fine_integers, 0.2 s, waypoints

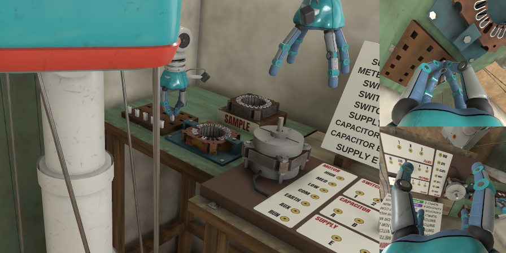R 419 -6 322, 0 0 -100, 0 100 0, 126, tips 0 -73 123, 72 0 123, 0 72 123, -72 0 123. L 297 472 59, 1 1 -100, 50 -87 0, 10, tips 0 11 123, 8 0 123, 0 -12 124, -10 0 123. Base. Camera -24 -689 534, 28 87 -40, 96 -28 6
41902,-597,32198,-38,-31392,-2,12610,0,-7257,12321,7237,0,12328,0,7240,12327,-7237,0,12328,29710,47217,5858,-30271,-8130,-129,972,0,1116,12313,774,0,12322,0,-1195,12364,-967,0,12341,0,0,0

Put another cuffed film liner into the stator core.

41891,-604,32198,-38,-31391,-2,12610,0,-7253,12323,7235,0,12329,0,7235,12329,-7235,0,12329,30100,46485,8134,-30375,-7733,-120,0,0,764,12135,323,0,12024,0,-504,12007,-392,0,12032,13,3,0
